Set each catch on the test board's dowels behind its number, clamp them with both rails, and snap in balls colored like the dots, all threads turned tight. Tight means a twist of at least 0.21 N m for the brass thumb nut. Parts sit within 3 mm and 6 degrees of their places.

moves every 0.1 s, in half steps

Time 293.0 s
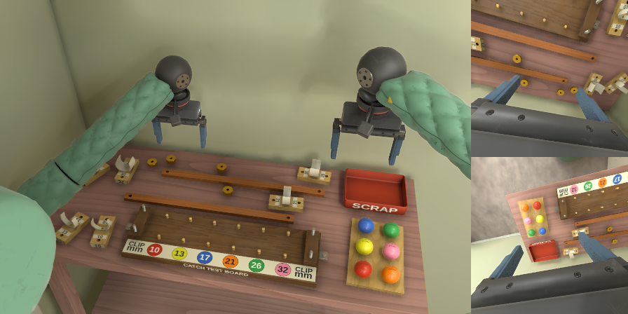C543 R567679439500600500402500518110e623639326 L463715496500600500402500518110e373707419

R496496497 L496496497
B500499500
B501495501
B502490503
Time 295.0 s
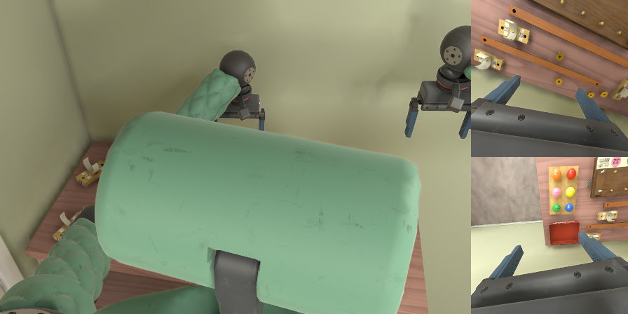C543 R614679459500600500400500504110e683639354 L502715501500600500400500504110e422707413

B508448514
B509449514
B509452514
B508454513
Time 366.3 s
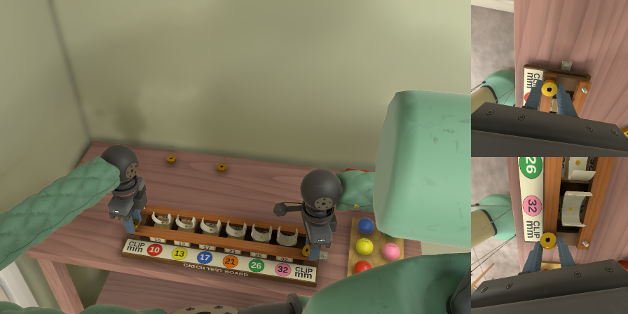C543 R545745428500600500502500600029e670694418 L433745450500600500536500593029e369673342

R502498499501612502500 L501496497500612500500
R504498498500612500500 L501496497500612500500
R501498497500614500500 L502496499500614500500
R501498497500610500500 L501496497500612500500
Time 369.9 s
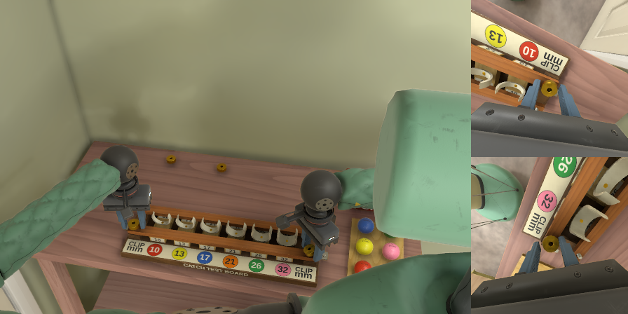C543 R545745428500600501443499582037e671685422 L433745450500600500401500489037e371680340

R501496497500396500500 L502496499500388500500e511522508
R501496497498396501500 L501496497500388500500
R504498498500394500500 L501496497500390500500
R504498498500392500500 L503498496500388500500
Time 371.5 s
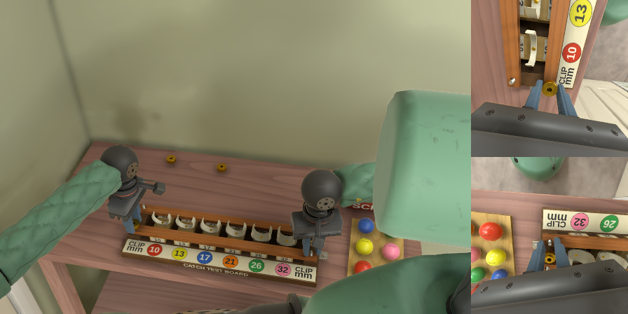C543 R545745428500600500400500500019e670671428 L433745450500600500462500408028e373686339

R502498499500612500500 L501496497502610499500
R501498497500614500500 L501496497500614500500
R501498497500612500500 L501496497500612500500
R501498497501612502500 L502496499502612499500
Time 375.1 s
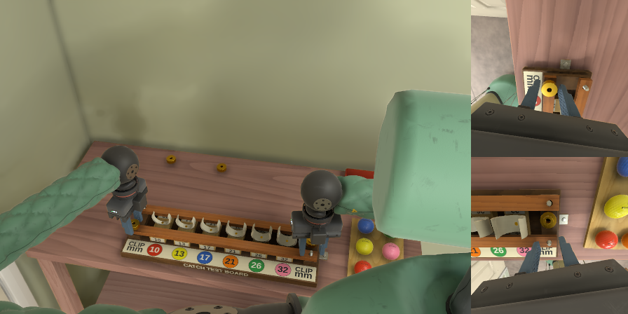C543 R545745428500600501599500514037e669708410 L433745450500600500525500597036e369673342

R501498497500386500500 L501496497500384500500
R501496497500388500500 L503498496500388500500
R501496497500386500500 L504496498500386500500
R504496498500388500500 L502496499500388500500e509516509
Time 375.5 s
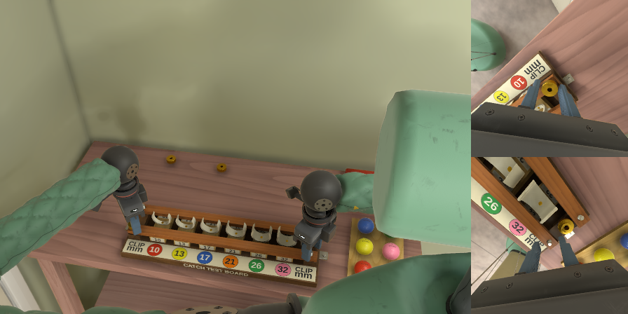C543 R545745428500600501565499576037e670696416 L433746450500600500455500589036e370676341

R504498498500386500500 L501496497500386500500
R502496499500386500500 L501496497500386500500
R501498497500388500500 L501498497500386500500
R501496497500386500500 L502496499500386500500
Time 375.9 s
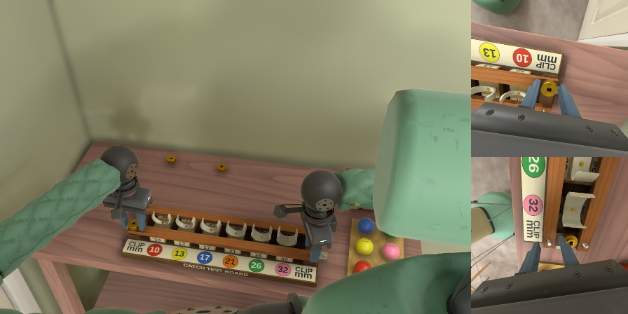C543 R545746428500600501477499597037e671686422 L433746450500600500401500515036e370679340

R501498497500386500500 L504496498500386500500
R502496499500388500500 L504496498500388500500
R504496498500388500500 L503498496500388500500e511522508
R502496499500388500500 L501496497500388500500
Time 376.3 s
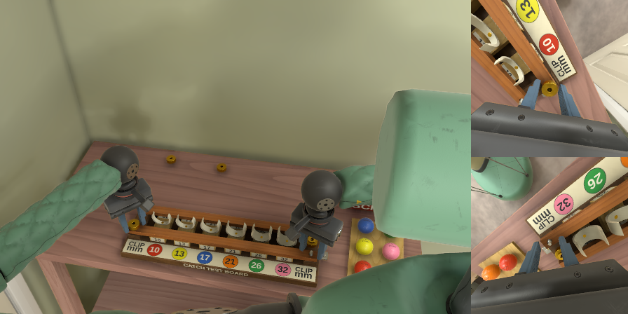C543 R545745428500600501412499548037e670676426 L433746450500600500422500437036e371682339

R501498497500388500500 L501496497500386500500
R501498497499386498500e487452522 L502496499500386500500
R504498498500388500500 L502496499500388500500
R502496499500390500500 L502498499500388500500
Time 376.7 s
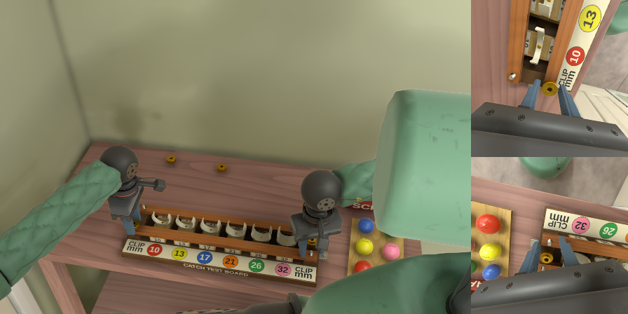C543 R545745428500600500405500468037e669666430 L433745450501600500494500400036e373687338

R503496496500386500500 L504496498500386500500e516530505
R501496497500400500482 L503496496500400500483
R502498499502446499500 L501496497500444500500
R502498499500500500500 L501498497500498500500
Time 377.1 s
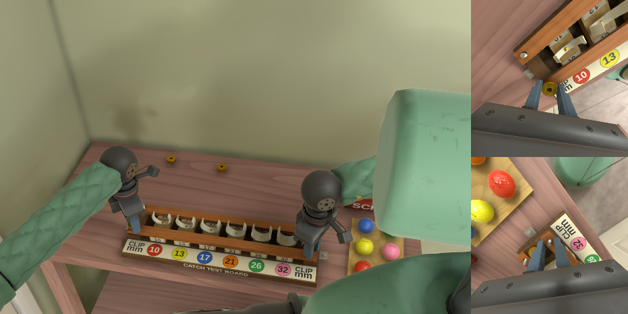C543 R545745428500600500436500423019e667659432 L433746450501600500548500412029e374691337

R503498496500552500500 L502496499501554502500
R503498496500590500500 L502496499501592502500
R501498497500606500500 L502496499500606500500
R502498499500614500500 L502496499500614500500
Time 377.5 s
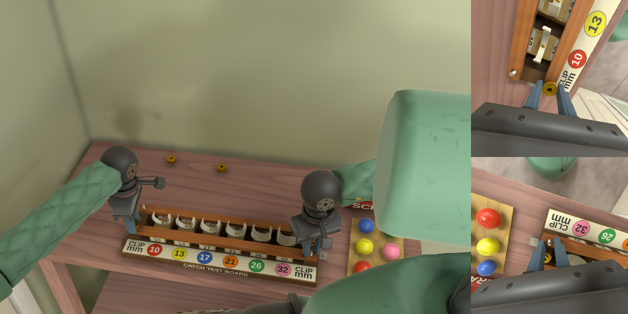C543 R545745428500600500405500468019e668666430 L433746450500600500494500400028e373688338

R502498499501614502500 L501496497500612500500e496482515
R502498499501612502500 L501496497500610500500
R504498498500612500500e500540487 L501496497500612500500
R503498496500612500500 L501496497500614500500
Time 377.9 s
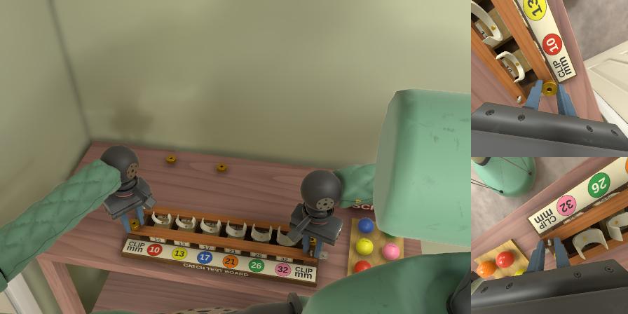C543 R545745428500600500419500559019e670675426 L433746450500600500416500446028e372683339

R501498497500612500500 L501496497500614500500
R501498497501612502500 L501496497502612499500
R502498499501614502500 L501496497502614499500
R504498498500612500500 L501496497500612500500e501490515
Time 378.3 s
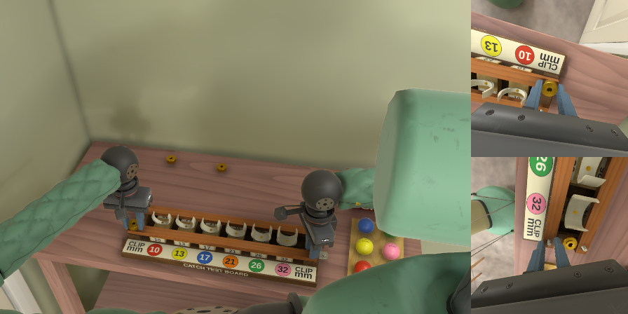C543 R545745428500600500489500599019e671685422 L433746450500600500404500527028e370679340

R501498497500614500500 L501496497500614500500
R501498497500612500500 L501496497500612500500
R501498497500614500500 L501496497500614500500
R502500499500612500500 L501496497500612500500
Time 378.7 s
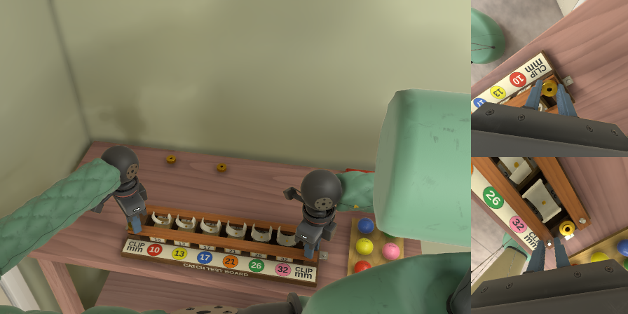C543 R545745428500600500566500575019e670695417 L433746450500600500455500589028e370676341

R501500497500614500500 L501496497500614500500
R503498496502612499500e488546477 L501496497500612500500e501490515
R504498498502610499500 L501496497500612500500
R502498499500612500500 L501496497500614500500
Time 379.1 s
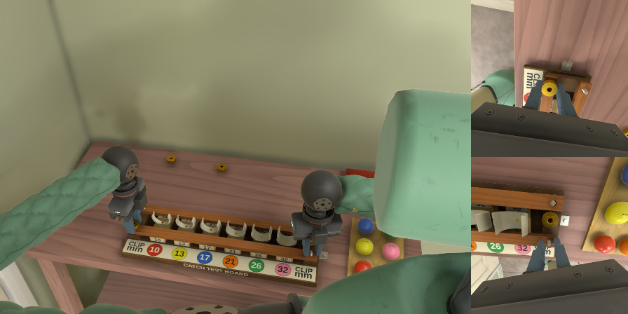C543 R545745428500600500600500502019e669706411 L433746450500600500536500593028e369673342

R501498497501614502500 L501496497500614500500
R501498497500614500500 L501496497502614499500
R502498499500612500500 L501496497502612499500
R502498499500612500500 L501496497500612500500
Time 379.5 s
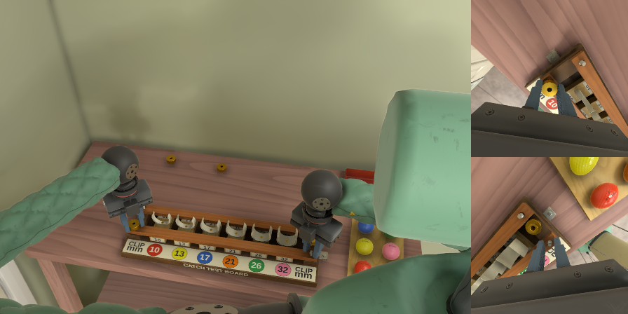C543 R545745428499600500568500427019e665718403 L433746450500600500593500536028e368671342

R503498496500614500500 L502496499500614500500
R503498496500600500500 L502496499502600499500e503492514
R501498497502556499500 L502496499502558499500
R502498499502518499500
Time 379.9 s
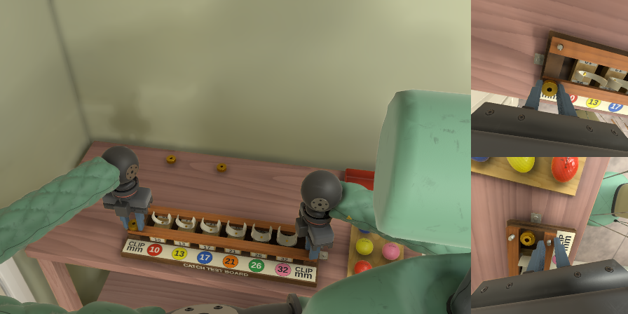C543 R545745428500600500518500402019e660729395 L433746450500600500598500480028e368669343

hold
L502496499500500500500
R501498497500498500518 L502496499500498500510
R501498497500496500500 L502496499500496500509
R502498499500482500500 L502496499500482500500
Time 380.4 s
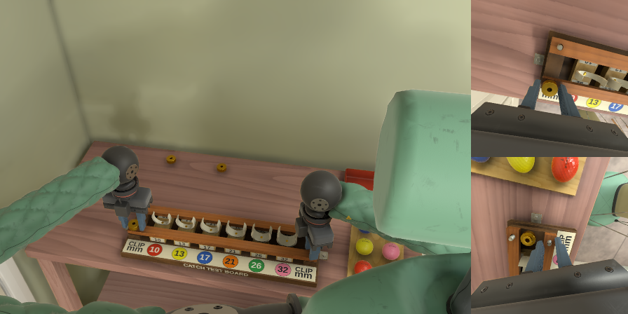C543 R545746428500600500519500402033e660729395 L433746450500600500598500481038e368669343

R502498499500444500500 L501496497500444500500
R504496498500410500500 L503496496500410500500
R504496498500394500500 L503498496500394500500
R501498497500390500500 L504498498500390500500
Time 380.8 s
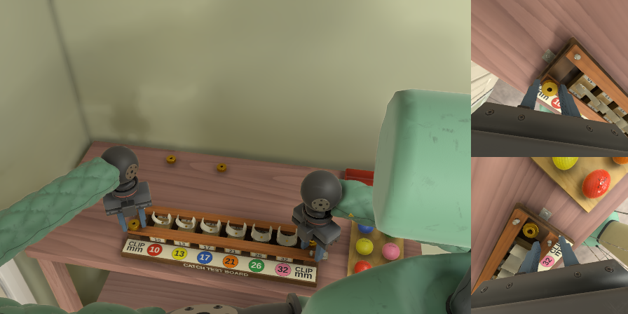C543 R545746428500600500561500421037e665720402 L433746450501600500596499527037e368671342

R501498497500388500500 L502496499500388500500
R501496497500388500500 L501496497498388501500
R502496499500388500500 L501496497498388501500e507514510
R504496498500386500500 L504496498501386502500
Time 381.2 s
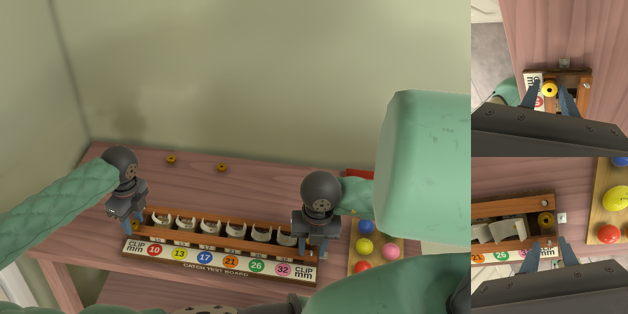C543 R545746428500600501600500503037e668707410 L433746450501600500535500594037e369673342

R503496496498388501500 L504496498501388502500
R501496497498386501500 L503498496500386500500
R502498499500388500500 L502496499500388500500
R502498499500388500500 L502498499500388500500
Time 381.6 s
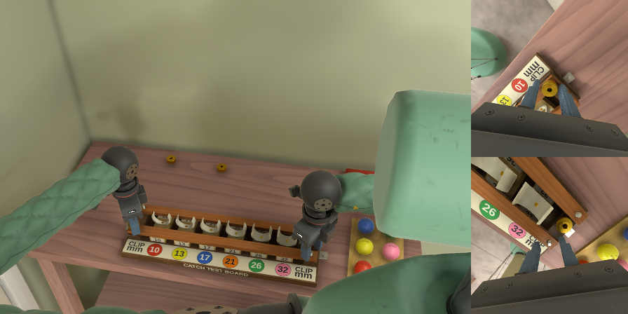C543 R545746428500600500572500569037e670696417 L433746450500600500463500593037e369676341

R503496496500390500500 L502496499500388500500
R502496499500388500500 L501496497500388500500e508516507
R502496499500386500500 L501496497500386500500
R502496499500388500500 L501496497500388500500
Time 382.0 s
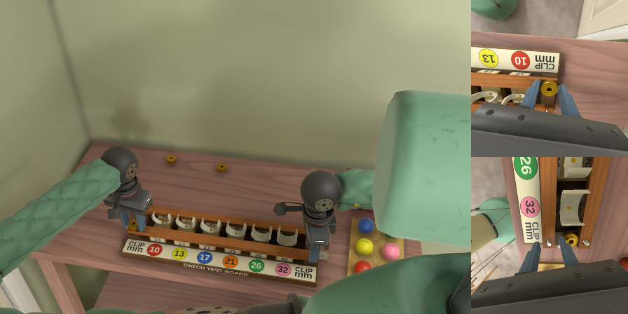C543 R545746428500600501487500599037e670685422 L433746450500600500403500525037e370678340

R501498497500388500500 L503498496500388500500
R501498497500388500500 L504496498500390500500
R503498496500386500500e491452522 L504496498500386500500
R504496498500388500500 L502496499500386500500
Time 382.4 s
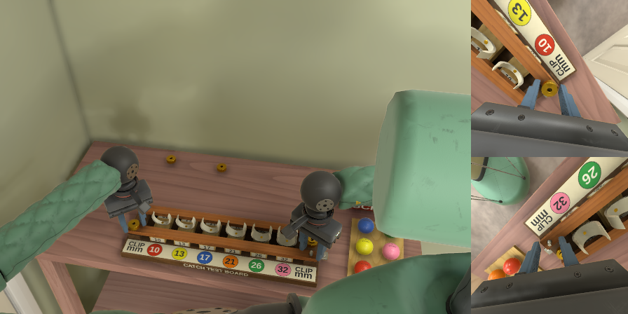C543 R545746428500600501418500557037e670675426 L433746450500600500416500445037e371683339

R502496499500388500500 L501496497500388500500e512522507
R502496499500386500500 L501496497500388500500
R502498499500386500500 L501496497500386500500
R501498497499390498500 L504498498500388500500
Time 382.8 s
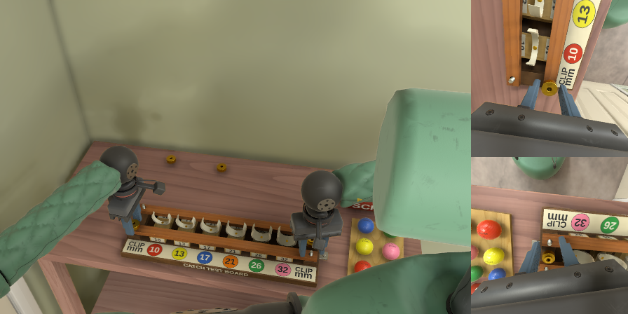C543 R545746428499600501403500477037e669666430 L433746450501600500485500401037e373686338

R501496497499388498500 L502496499500388500500
R501496497500402500482 L501498497498402501482e515528508
R504498498500446500500 L501496497500446500500
R504498498500500500500 L504496498501500502500
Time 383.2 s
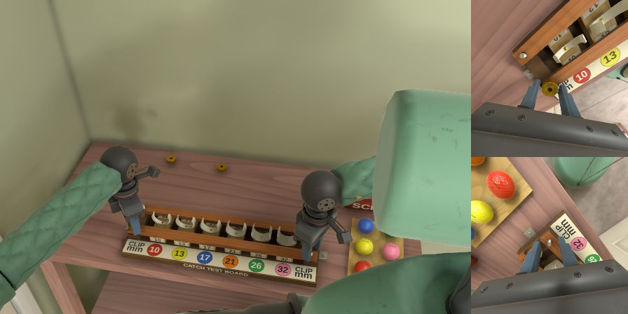C543 R545746428500600500436500423024e667659432 L433746450501600500548499412030e374690337

R503496496500554500500 L504496498501554502500
R501498497500590500500 L504496498500590500500
R502498499501606502500 L504496498500608500500
R504498498501610502500e503540487 L504496498500612500500
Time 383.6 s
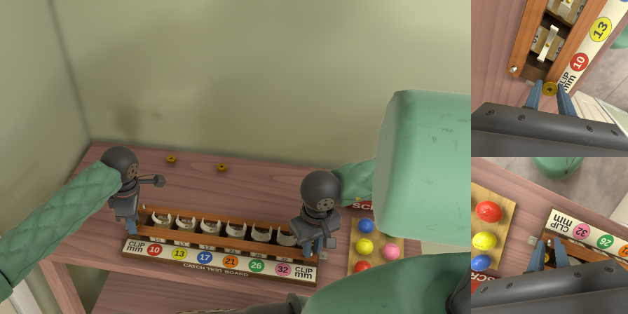C543 R545746428500600500409500458019e668665430 L433746450500600500505500400029e373687338

R503498496500612500500 L504496498500614500500
R502498499500612500500 L504496498500614500500e496482515
R502498499500612500500 L503496496500612500500
R502498499501612502500 L503496496500614500500
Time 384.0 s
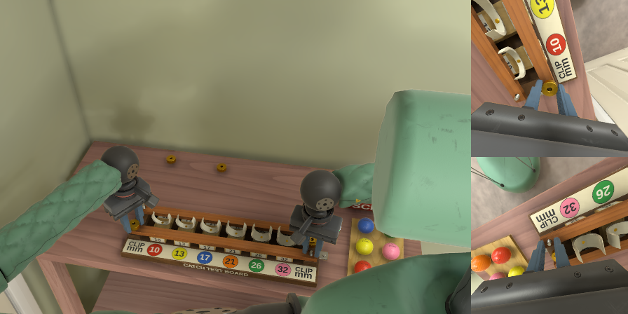C543 R545745428500600500408500539019e670674427 L433746450500600500428500430029e371682340

R503498496501610502500 L503496496500612500500
R503498496500610500500 L503496496500612500500
R501498497500612500500 L503496496500612500500
R501498497500614500500 L501496497499614498500
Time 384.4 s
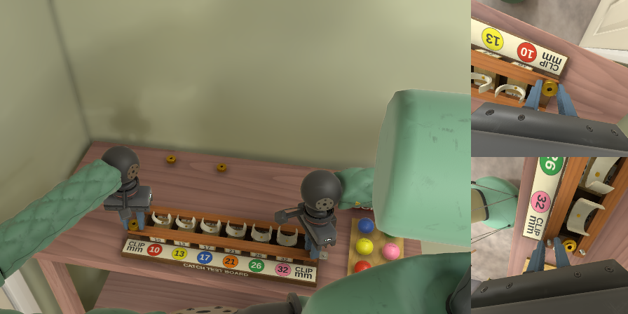C543 R545746428500600500476500597019e671684422 L433746450500600500401500516029e370679340

R501498497501612502500 L501496497499614498500
R502498499501612502500e495544480 L501496497500614500500e500488513
R502500499500612500500 L501496497500612500500
R501498497500612500500 L501496497500612500500
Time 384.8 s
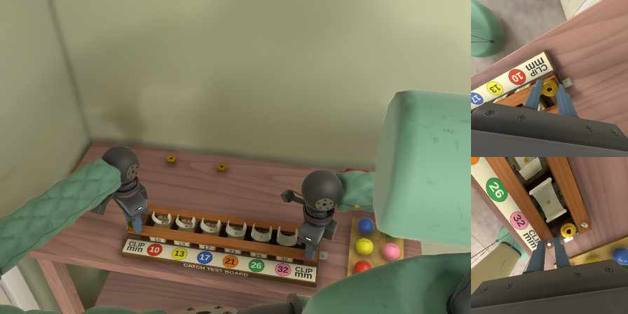C543 R545746428500600500556500583019e671694418 L433746450500600500446500584029e370676341

R501498497500612500500 L501496497500614500500
R504498498500614500500 L501496497500614500500
R504500498500614500500 L501496497500614500500
R501498497500612500500 L499496498500614500500
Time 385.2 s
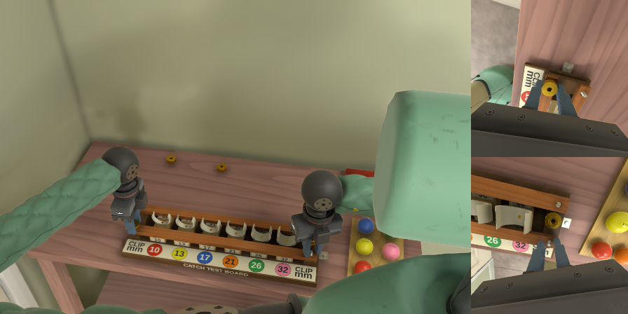C543 R545746428500600500597500524019e669705411 L433746450500600500516500599029e369674342

R501498497502612499500 L499496498500614500500
R501498497500612500500 L499496498500612500500e503492514
R502498499500612500500 L500496500500612500500
R502498499500612500500 L500496500500614500500
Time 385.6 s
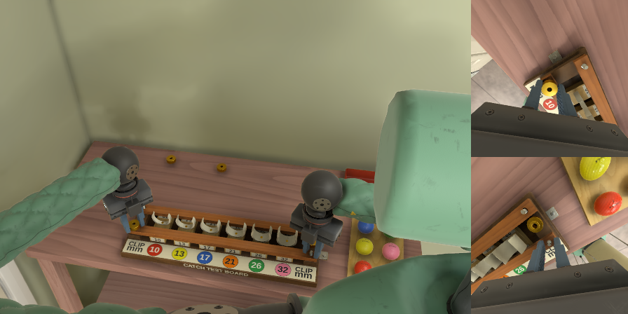C543 R545746428500600500578500437019e666717403 L433746450500600500589500546029e368671343

R502498499500612500500 L500496500500614500500
R502498499500600500500 L502496499500600500500
R502500499502558499500 L502496499502560499500
R501498497502518499500
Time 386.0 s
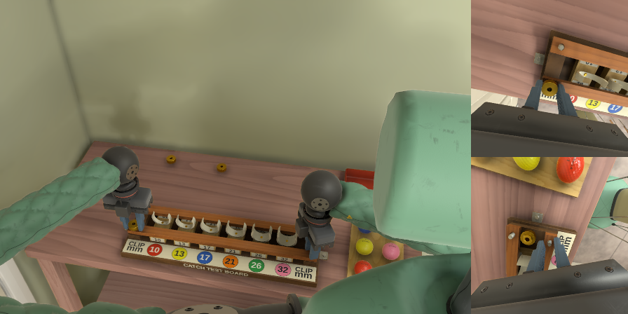C543 R545746428500600500522500403019e661728395 L433746450500600500598500480029e368670343

hold
hold
R504498498500496500518 L502496499500496500510
R502498499500486500500 L502496499500486500508
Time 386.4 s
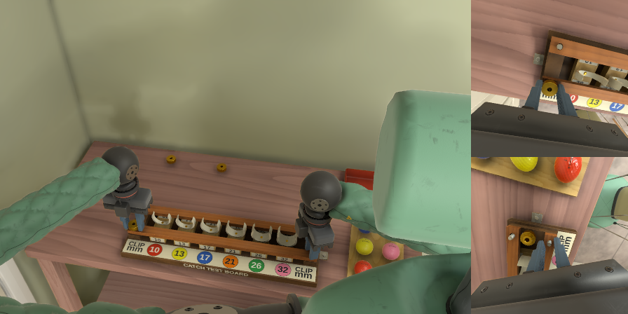C543 R545746428500600500522500402019e661728395 L433746450500600500598500479029e368670343

R502498499500452500500 L502496499500452500500
R502496499500416500500 L502496499500416500500e504506509
R503496496500396500500 L501498497500396500500
R503496496500388500500 L501496497500388500500
